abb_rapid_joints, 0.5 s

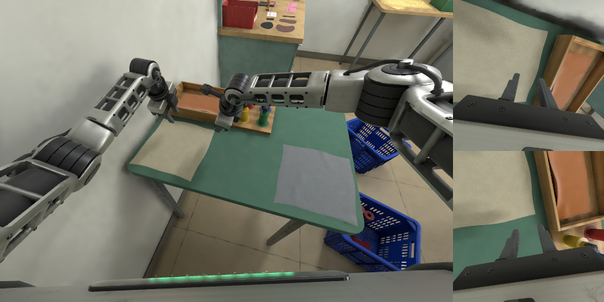R joints 79 14 -102 73 -109 50 -8, 559 7 97, 34 26 -91, 92 -30 26, 37. L joints 53 15 -36 57 -143 83 -88, 616 184 94, 25 -8 -97, 92 -29 26, 37. Torso joints 478. Base. Head -2 54. Camera 113 -3 542, 59 -2 -81, -3 -100 0
T_ROB_R: MoveAbsJ [79.2,14.2,-102.2,73.0,-108.8,50.3,-7.7], vmax, fine, tool0;
T_ROB_R: g_MoveTo 37.4;
T_ROB_L: MoveAbsJ [52.7,15.1,-36.3,57.3,-143.4,83.4,-87.6], vmax, fine, tool0;
T_ROB_L: g_MoveTo 37.1;
Set_torso [478.4];
Set_base [0.0,0.0,0.0];
Set_head [-2.0,54.0];

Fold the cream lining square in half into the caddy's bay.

T_ROB_R: MoveAbsJ [75.0,4.8,-99.4,63.2,-101.1,53.2,-10.3], vmax, fine, tool0;
T_ROB_R: g_MoveTo 47.2;
T_ROB_L: MoveAbsJ [53.2,19.3,-37.4,52.7,-139.6,88.1,-94.2], vmax, fine, tool0;
T_ROB_L: g_MoveTo 46.9;
Set_head [-2.1,54.0];
